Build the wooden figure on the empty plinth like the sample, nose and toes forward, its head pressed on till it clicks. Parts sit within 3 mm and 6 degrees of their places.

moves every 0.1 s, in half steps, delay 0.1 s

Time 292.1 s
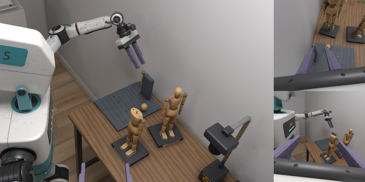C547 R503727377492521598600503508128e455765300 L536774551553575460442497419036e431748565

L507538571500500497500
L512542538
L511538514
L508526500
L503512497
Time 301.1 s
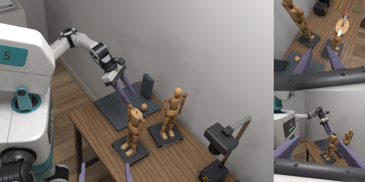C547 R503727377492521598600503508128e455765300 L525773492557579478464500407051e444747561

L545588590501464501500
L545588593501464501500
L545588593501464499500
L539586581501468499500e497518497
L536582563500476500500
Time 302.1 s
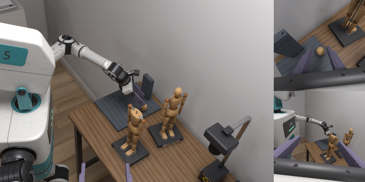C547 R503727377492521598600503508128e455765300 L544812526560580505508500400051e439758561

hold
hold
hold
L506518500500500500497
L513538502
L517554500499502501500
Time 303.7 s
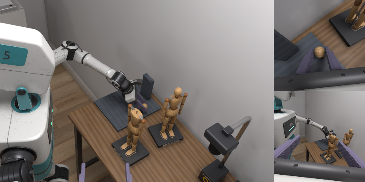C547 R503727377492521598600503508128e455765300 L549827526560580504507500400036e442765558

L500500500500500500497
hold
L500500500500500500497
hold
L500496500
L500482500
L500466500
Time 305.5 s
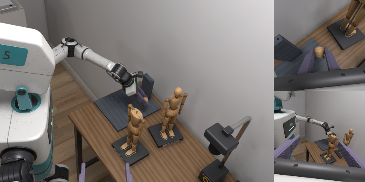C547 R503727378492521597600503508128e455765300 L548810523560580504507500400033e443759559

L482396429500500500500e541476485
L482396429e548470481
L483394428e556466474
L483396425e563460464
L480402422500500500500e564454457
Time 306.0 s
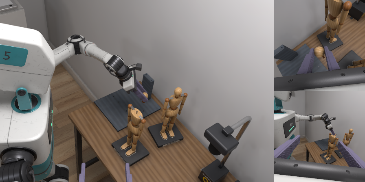C547 R503727377492521598600503508128e455765300 L543781504560580504507500400033e455751555

L479406415
L476412409
L475418405e552418444
L478422405500502500500e532386447
L479430415e519394448
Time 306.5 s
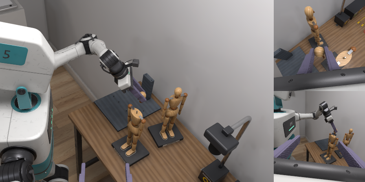C547 R503728378492521597600503508128e455765300 L537756480560580504507500400033e472735541

L482446429e509414452
L487478449e505450468
L492506469499500499500
L497522486
L500526497
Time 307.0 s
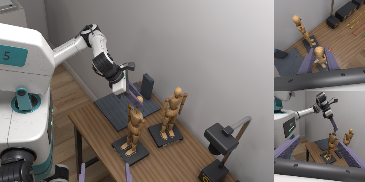C547 R503727377492521598600503508128e455765300 L533746464560580504507500400033e475717530

L500518500
hold
hold
hold
L500502500500500500490
L500506500500500500490
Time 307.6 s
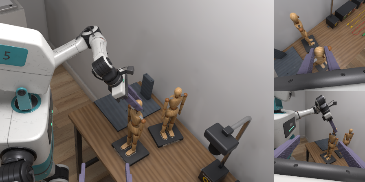C547 R503727377492521598600503508128e455765300 L533750463561579504506500400033e476719530

L500508500500500500490
L500506500
L500506500
L499506499
L499506499
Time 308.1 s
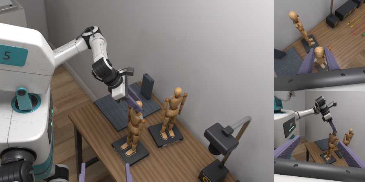C547 R503727377492521598600503508128e455765300 L533752463561579504506500400033e476719531

L500508500
hold
hold
L500504500
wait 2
L500510500
L500514500
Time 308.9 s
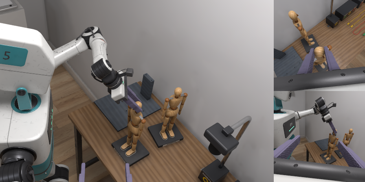C547 R503727377492521598600503508128e455765300 L532753463561579504506500400033e476720531

L501518499
L503520500
L500520500
L500524500
L501528499
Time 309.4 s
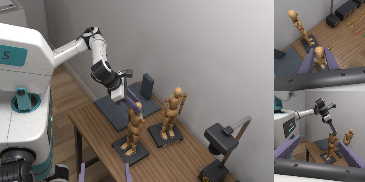C547 R502727377492521598600503508128e455765300 L532754463562578504507500400033e476721531

L503532500
hold
L501520501
L500512500
L500506500
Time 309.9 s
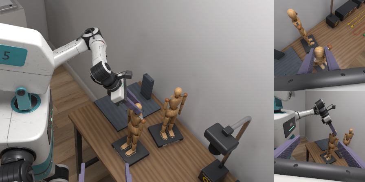C547 R502727377492521598600503508128e455765300 L533756463562578504507499400033e476722532

L500500500
L500496500
L500494500
hold
hold
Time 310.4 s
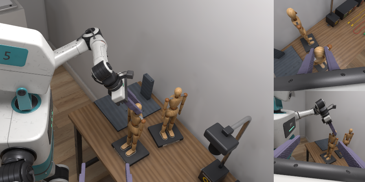C547 R503727377492521598600503508128e455765300 L533756463561580504506500400033e476721531

L500496500
L500498500501500499514
hold
hold
hold
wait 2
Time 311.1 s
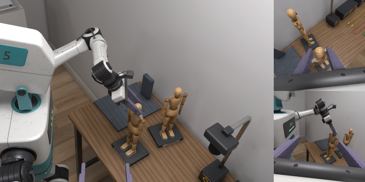C547 R503727377492521598600503508128e455765300 L533755463561579504506500400047e476721531

L497500500
L483486500
L465468498500500500540e490474501
L438460496500500500540e476450507
L414464494500500500540e462432509
L403478494500500500540e460436508
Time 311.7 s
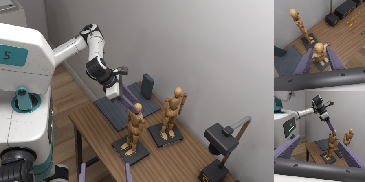C547 R503727377492521598600503508128e455765300 L527751463561579504506500400047e474715532

L405492494500500503536e463446505
L431500497e469458502
L459502498e480474500
L482502498
hold
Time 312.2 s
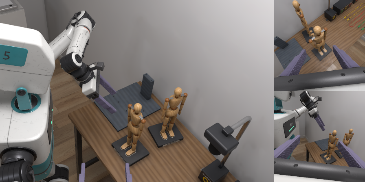C547 R503727377492521598600503508128e455765300 L505746461561579504506500400090e465702533

hold
hold
hold
hold
hold
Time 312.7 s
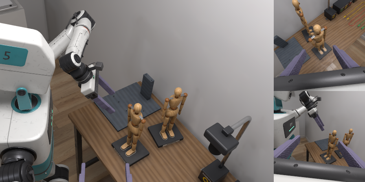C547 R503727377492521598600503508128e455765300 L504747461560580504506500400090e465702533

hold
hold
hold
hold
hold
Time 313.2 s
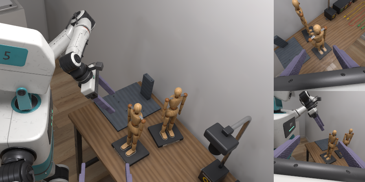C547 R503727377492521598600503508128e455765300 L504747461560580504506500400090e465702533

done
